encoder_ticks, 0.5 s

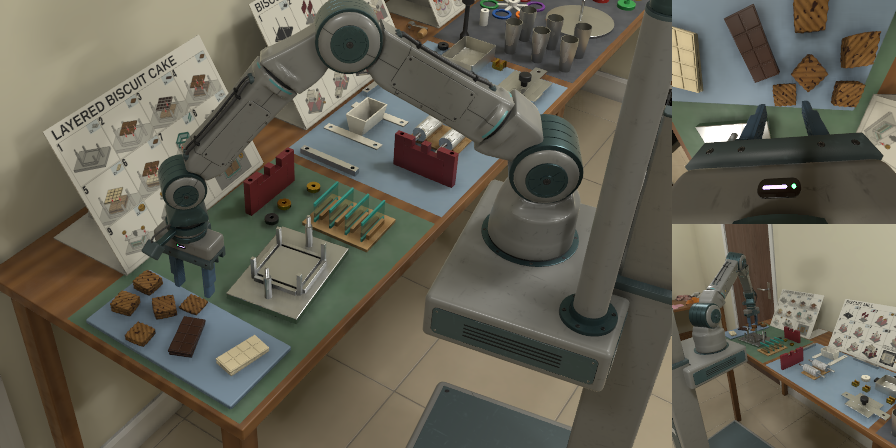R joints -19 52 15 87 -17 43 -47, 568 281 858, 0 0 -100, 100 -3 0, 50. Torso joints 555. Base. Camera -145 1244 1982, 32 -70 -64, -91 -42 1
1829,2635,2215,3042,1855,2538,1508,50,555,0,0,2048

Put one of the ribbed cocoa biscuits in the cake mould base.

1828,2642,2213,3041,1854,2531,1511,50,555,0,0,2048
